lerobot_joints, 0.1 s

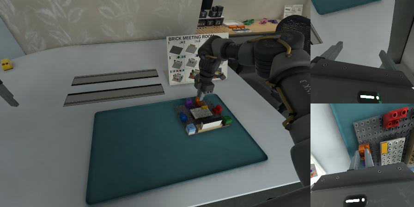R joints 99 32 -123 59 -69 20 28, 635 -406 56, 0 -1 -100, -100 -1 0, 14. L joints 148 38 -132 115 -70 38 -138, 449 320 307, 0 0 -100, -90 43 0, 110. Torso joints 932. Base. Camera 128 -20 581, 69 -18 -70, -25 -97 0
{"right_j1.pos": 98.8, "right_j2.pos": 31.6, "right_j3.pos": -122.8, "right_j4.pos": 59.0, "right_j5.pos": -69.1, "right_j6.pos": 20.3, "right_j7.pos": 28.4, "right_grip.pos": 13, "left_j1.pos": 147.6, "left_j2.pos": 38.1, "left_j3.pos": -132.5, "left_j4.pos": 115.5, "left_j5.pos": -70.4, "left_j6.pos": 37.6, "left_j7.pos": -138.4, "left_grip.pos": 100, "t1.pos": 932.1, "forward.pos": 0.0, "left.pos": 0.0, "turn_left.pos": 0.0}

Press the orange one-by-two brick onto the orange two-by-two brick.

{"right_j1.pos": 99.0, "right_j2.pos": 31.9, "right_j3.pos": -122.7, "right_j4.pos": 59.2, "right_j5.pos": -69.3, "right_j6.pos": 20.6, "right_j7.pos": 28.2, "right_grip.pos": 0, "left_j1.pos": 147.6, "left_j2.pos": 38.1, "left_j3.pos": -132.5, "left_j4.pos": 115.5, "left_j5.pos": -70.4, "left_j6.pos": 37.6, "left_j7.pos": -138.4, "left_grip.pos": 100, "t1.pos": 931.9, "forward.pos": 0.0, "left.pos": 0.0, "turn_left.pos": 0.0}
